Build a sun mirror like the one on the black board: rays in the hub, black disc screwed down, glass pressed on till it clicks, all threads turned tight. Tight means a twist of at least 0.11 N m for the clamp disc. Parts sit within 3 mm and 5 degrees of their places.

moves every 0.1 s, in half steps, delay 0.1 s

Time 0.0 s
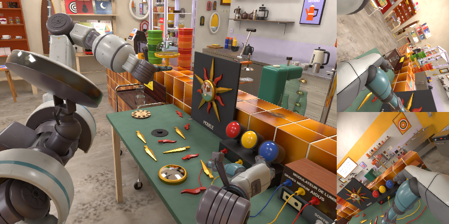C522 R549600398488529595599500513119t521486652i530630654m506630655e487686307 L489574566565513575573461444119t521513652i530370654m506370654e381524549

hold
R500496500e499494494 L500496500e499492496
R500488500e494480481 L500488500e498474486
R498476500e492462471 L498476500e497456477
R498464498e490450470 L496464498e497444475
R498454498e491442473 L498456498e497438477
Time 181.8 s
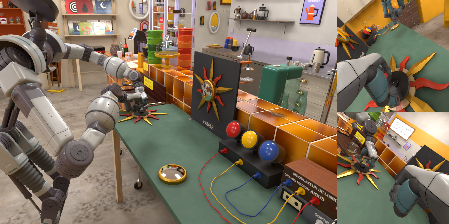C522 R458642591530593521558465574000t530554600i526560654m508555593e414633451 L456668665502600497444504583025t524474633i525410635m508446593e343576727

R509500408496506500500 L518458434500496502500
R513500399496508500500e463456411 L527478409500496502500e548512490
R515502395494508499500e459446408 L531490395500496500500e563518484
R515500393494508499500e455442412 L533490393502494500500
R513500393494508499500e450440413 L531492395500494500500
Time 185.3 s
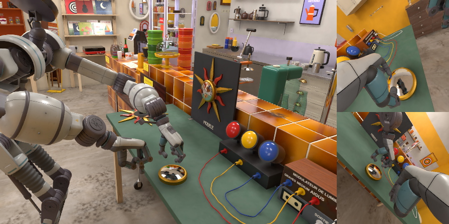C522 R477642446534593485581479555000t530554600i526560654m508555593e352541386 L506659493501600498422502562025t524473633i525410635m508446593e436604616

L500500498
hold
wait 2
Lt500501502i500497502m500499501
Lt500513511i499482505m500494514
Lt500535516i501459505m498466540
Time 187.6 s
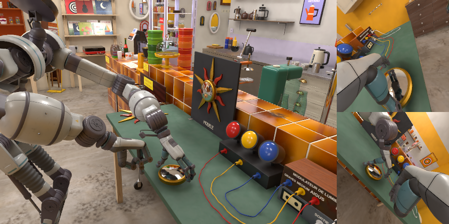C522 R477642446534593485581479554000t530554600i526560654m508555593e352541386 L508672486502600499422502562119t521528644i530352641m506351642e435605606

L500506500t500500499i500504503m500505504
Lt500496501i500504502m500503502
Lt500495502i500503502
Lt500495503m500501501
Li500502501m500502501
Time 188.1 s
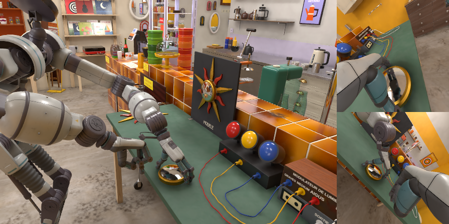C522 R477642446534593485581479554000t530554600i526560654m508555593e352541386 L508674486502600498422503562119t522528642i530358645m506357647e435606606

Lt500500501i500501501
Lt500498502i500504503m500505503
Lt500496502m500505503
Li500505503m500504503
Lt500496502i500505503m500505503
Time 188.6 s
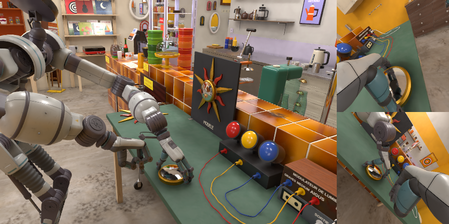C522 R477642446534593485581479554000t530554600i526560654m508555593e352541386 L508674486503600498422503562119t521524646i530361648m506361650e435606606

Li500505503m500506503
Lt500498502i500505503m500506503
Lt500497502i500505503m500507503
Lt500496503i500506503m500507503
Lt500499500i500501500m500508502
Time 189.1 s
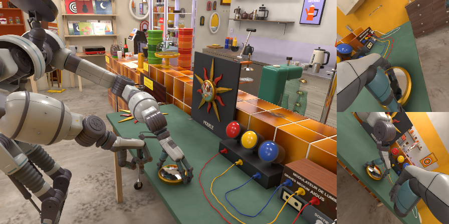C522 R477642446534593485581479554000t530554600i526560654m508555593e352541386 L508673486503600498422504562119t521521648i529367652m506363652e435606607

Lm500508502
Lm500507501
hold
hold
hold
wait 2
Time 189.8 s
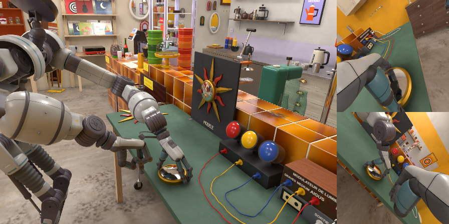C522 R477642446534593485581479555000t530554600i526560654m508555593e352541386 L509673486504600497422505562119t521521648i530369653m506369654e435606607

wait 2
Lt500493502i500507502m500501500
Lt500484505i500513504m500505501
Lt500476506i500518505m500508501
L498498502t500476505i500518505m500508501
L498484502i499518505
L499460506i499520505
L496434516t500480504m500507501e515464524
L488436545e513468556
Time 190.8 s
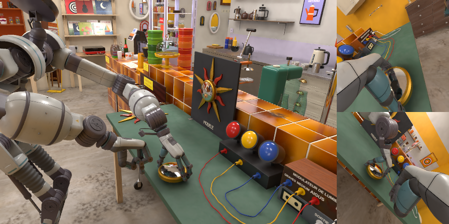C522 R477642446534593485581479554000t530554600i526560654m508555593e352541386 L508668487503600498422503562119t522517650i530368653m506370654e436605608

L480458580500502502500e503484591
L475482606500504502500e492498612
L474488614e483498617
L472492613e478498614
L470494611502502502500e472496611
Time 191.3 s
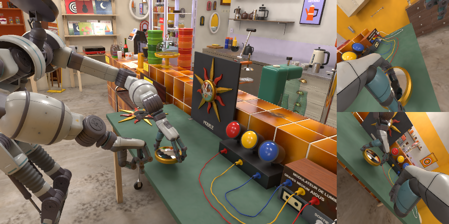C522 R477642447534593485581478555000t530554600i526560654m508555593e352541386 L502659510503600498423504564119t522517650i530368653m506370654e435601631

L470494611502504502500i498522505e468492609
L470492611e465488606
L472494613500502502500e459488606
L472494613500504502500e455486601
L472496613e449484599
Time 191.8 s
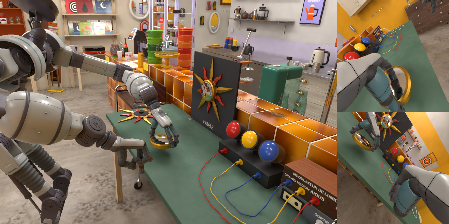C522 R477642446534593485581478555000t530554600i526560654m508555593e352541386 L495657539503600498424503565119t522517650i530368653m505370654e426599659

L470496611t498481503m501508501e446482596
L470498611502502502500e442480592
L470498611502504502500e439478589
L470498611500504502500e435476587
L470502613e431476582
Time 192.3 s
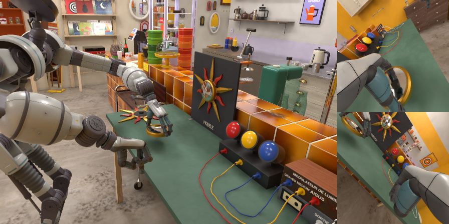C522 R477642446535593485581478555000t530554600i526560654m508555593e352541386 L488656568503600498426503567119t522517650i530368653m506370654e412594684

L472502613500502500500e428474578
L472502611e427472571
L470502609502504502500
L472504609
L472504609500502502500
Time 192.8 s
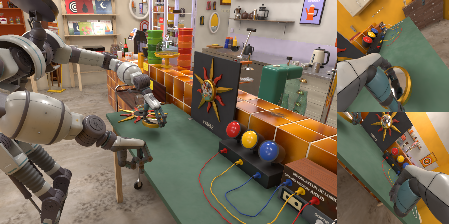C522 R477642446534593485581478555000t530554600i526560654m508555593e352541386 L480657597503600498428503569119t522517649i530368653m506370654e392588705

L470506609500502502500e423470553
L472506609500504500500t498482503i499523505e424468547
L472506609e424470541
L472506609500502502500e425474537
L472508609500502502500e427476533
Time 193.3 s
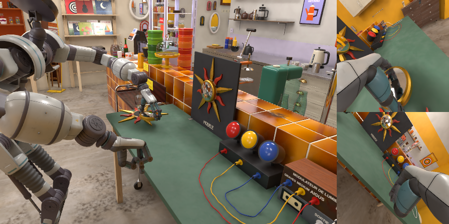C522 R477642446535593485581478555000t530554600i526560654m508555593e352541386 L473659626503600498429503571119t521517649i530369653m506370654e371580718

L472506609500502500500e432474528
L472506609500502500500
L473506603500502500500
L475508592502502502500
L483508568502502502500
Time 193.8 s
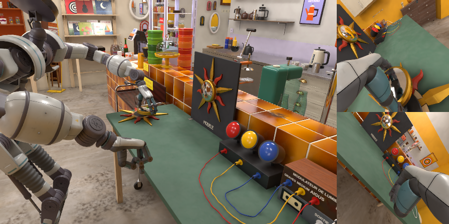C522 R477642446534593485581478555000t530554600i526560654m508555593e352541386 L465661654503600498431503572119t521517649i530369653m506370654e353574725

L491512543
L495518522
L499514508
L500508500
Lt499483503
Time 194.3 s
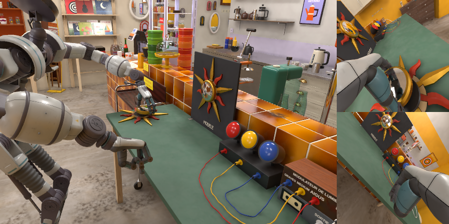C522 R477642446534593485581479554000t530554600i526560654m508555593e352541386 L463665662502600498431502573119t521517649i530369653m506370654e348574726

hold
L500498500
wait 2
L485498504500500496500
L471500508503500494500
L462504511505500493500
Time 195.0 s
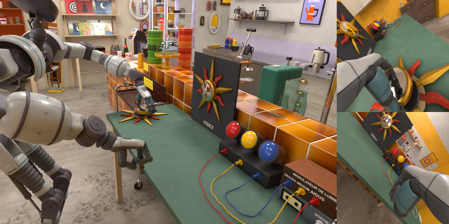C522 R477642446534593485581479555000t530554600i526560654m508555593e352541386 L462665663503600499431503573119t521518649i530369653m506370654e347574727

L463510507505500495500
L477518505502500496500
L492522501
L500520500
L502512500
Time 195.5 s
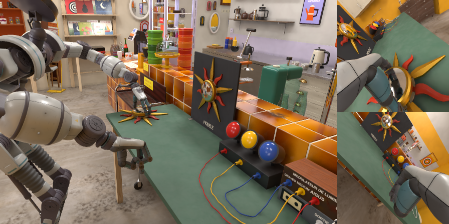C522 R477642446534593485581479554000t530554600i526560654m508555593e352541386 L456669664507600501431504573119t521518649i530369653m506370654e340572728

L500504500
hold
hold
hold
hold
R505510509502500500500 L500500500t500492502i499511503m500504501
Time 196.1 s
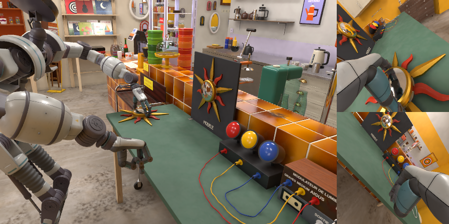C522 R477642446534593485581479554000t530554600i526560654m508555593e352541386 L456670664507600501431504573119t521518649i530369653m506371654e341573728

R509522521504502500500 Lt499500500i500501500m500500501
R516540536506502503500 Lt500501500i500499500m500499500
R522550551508502503500 L500496500t500501500
R527550574510502503500 L500486500t500501499i500500499m500499499
R531540591510502503500 L500472502i500499499
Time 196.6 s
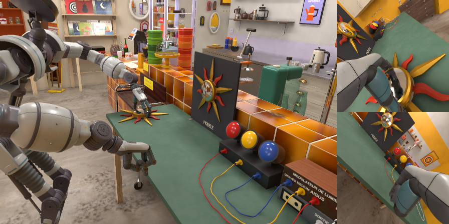C522 R480651456532594489582478552000t530554600i526560654m508555593e357552386 L456670665507600501431504573119t521520649i530367652m506369654e341573728

R530524602510502503500 L497454510500496498500t500505496i500491495m500495498
R527510608510502503500 L491442523501492494500t498507495i500485491m500490494
R523502610510502503500e555586527 L484452544503482488500t497506496i500486492m500490494
R521500609510500503500 L476470566504474484500t500503499i500492495
R518498611508500503500 L472476577504470482500t504500501i500500499
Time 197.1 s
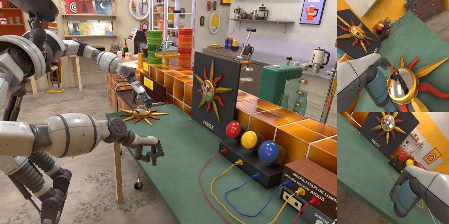C522 R487655483529596498584476549000t530554600i526560654m508555593e371577391 L454658671512599504425507566119t519527644i530357646m506359648e333567729

R516500611508500503500 L474470577506468481500t505499501
R514500611508500503500 L476460576508468481500t501499500
R510500610508500503500 L477454572510470481500
R509498610506498503500e558568556 L478452564510474485500
R504500611506498503500e559564562 L481458554508478487500e448480494
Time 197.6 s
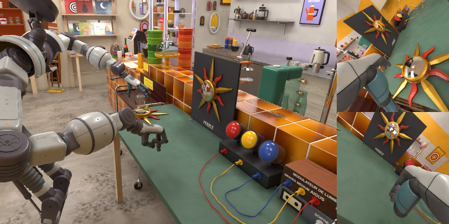C522 R491655513525597504585476547000t530554600i526560654m508555593e386599403 L448648691526595515412517544119t522526645i530358646m506358647e313556729

R504500611506498501500e556562565 L489470541505482491500
R500504613506498501500e552564569 L493480527505488493500
R500500611504498500500e551560573 L496488516504494497500
R496500612504498502500e551556577 L497492510502496498500
R494500612506498503500e546552580
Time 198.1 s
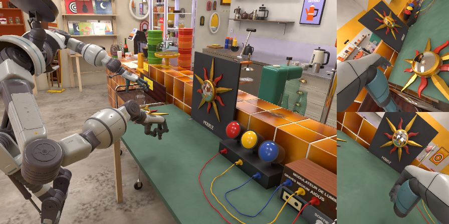C522 R491655543524597509584475548000t530554600i526560654m508555593e401616421 L446642700530593522409522534119t522526645i530358646m506358647e304553728

R492500612506496501500e542550582 L500500502
R490500612e540546584
R486502611504498500500e538544585
R484500611506498501500e534540587
R482500609504496500500e529536588
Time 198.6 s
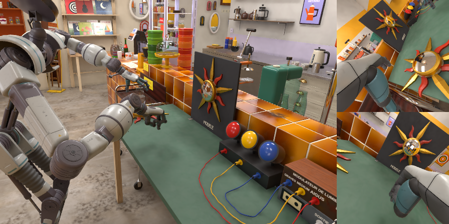C522 R488655573522597514583474549000t530554600i526560654m508555593e412628443 L445641700530593523408521534119t522526645i530358646m506358647e304552728

R480498610504496500500e527532590
R476500610504496499500e523532592
R474502610504496499500e519530591
R472500609504496499500e517526591
R471498607504498499500e513522592
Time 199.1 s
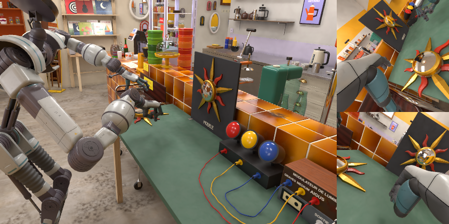C522 R482655602521596518582473551000t530554600i526560654m508555593e419637467 L445641700530593523408521534119t522526645i530358646m506358647e304553728

R467502607504496499500e509522592
R465500606504496499500e505520591
R461500604504496499500e501518591
R459500604504496499500e497516590
R457500603504496499500e495514588
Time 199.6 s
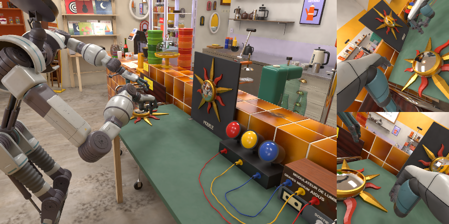C522 R473655630521595522580470552000t530554600i526560654m508555593e421642491 L445641700530593523408521534119t522526645i530358646m506358647e304552728

R451502603504496499500e491512588
R451500599504496497500e488510583
R453500589e485508575
R456500575504498499500e486506565
R467500554504498499500
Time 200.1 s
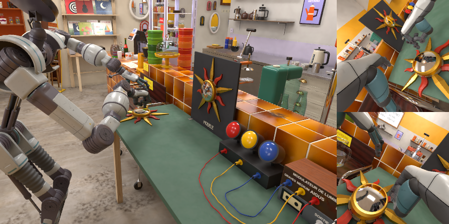C522 R461655656522594525578468554000t530554600i526560654m508555593e419645514 L445641700530593523408522534119t522526645i530358646m506358647e304552728

R479502536502498498500
R487500523
R492500513
hold
hold
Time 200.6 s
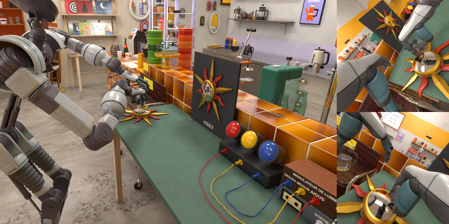C522 R456655663522594527577466554000t530554600i526560654m508555593e417646522 L445641700530593523408522534119t522526645i530358646m506358647e304552728

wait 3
R496512503500498500500
R493524507
R491532507
R493532505
R496526503
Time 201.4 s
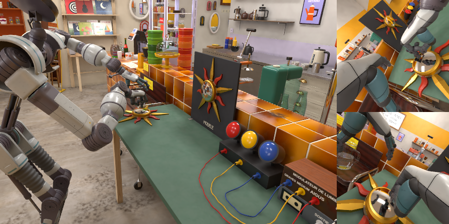C522 R455659664522594527577466555000t530554600i526560654m508555593e415647523 L445641700530593523408522534119t522526645i530358646m506358647e304552728

R500520502
R500516500e501500494
R500520498
R502524500
R502526500
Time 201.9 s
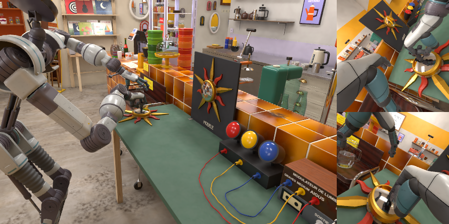C522 R454663665523593528576465555000t530554600i526560654m508555593e414648522 L445641700530593523408522534119t522526645i530358646m506358647e304552728

hold
R502526500498500502500
hold
Ri500498499
R504528500
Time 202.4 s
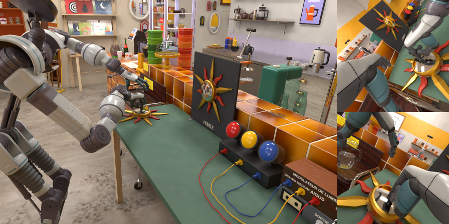C522 R454663665523593529576465554000t530554600i526560654m508555593e413648522 L445641700530593523408522534119t522526645i530358646m506358647e304552728

R504530500
R502534500
R502538500
R504540500
R504540500
hold
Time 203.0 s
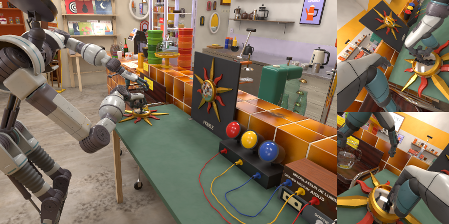C522 R454663665523593529576464554000t530554600i526560654m508555593e413649521 L445641699530593523408522534119t522526645i530358646m506358647e304552728

hold
R502524502
R502508502
R502478500e515486506
R500444496e524478505
R491420475i500501500e525480493
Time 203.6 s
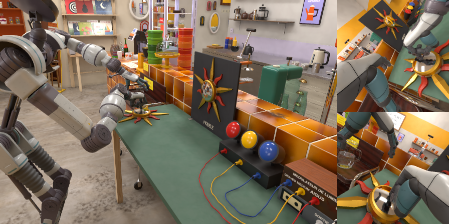C522 R454661665522594527576466555000t530553600i526559653m508555593e414648522 L446642700530593522408522534119t522526645i530358646m506358647e304553728

R482418451i500502501e520486472
R475428428e514494453
R472436418i500501500e511496443
R472450420e507498444
R476456433e506498454
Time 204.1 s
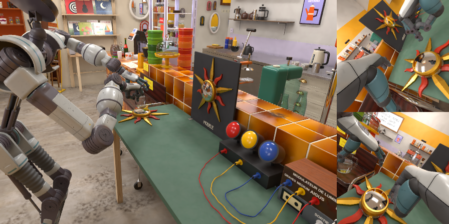C522 R449641649522593528576465555000t530554600i526559654m508555593e419645514 L445641700530593522408522534119t522526645i530358646m506358647e303552728

R482468451e506498468
R488480466i499502501e505498478
R493488479
R496494487i500501501
hold
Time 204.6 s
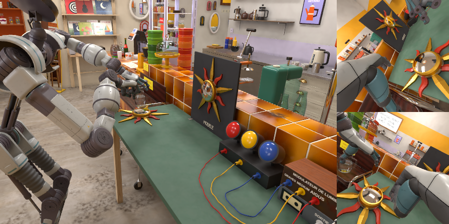C522 R445634639522594528576466555000t530554600i526560654m508555593e420645506 L445641700530593522408522534119t522526645i530358646m506358647e303552728

hold
hold
Ri500499500
Ri500498500
Ri500499500
hold
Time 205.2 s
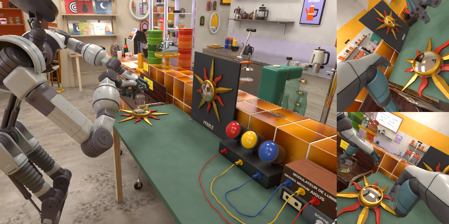C522 R445634638522594527576466555000t530554600i526560654m508555593e420645505 L445641700530593522408522534119t522526645i530358646m506358647e304552728

hold
hold
hold
hold
hold
